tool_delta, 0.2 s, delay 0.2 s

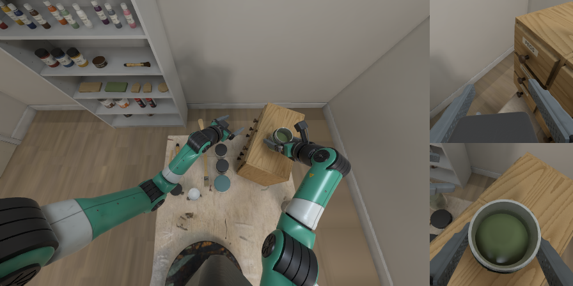R 251 538 226, -12 79 60, 98 0 20, 80. L 89 580 324, 58 54 61, 72 0 -69, 80. Base. Camera 851, 0 93 36, 100 0 0

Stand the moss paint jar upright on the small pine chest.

R499500462500500500500 L500500500
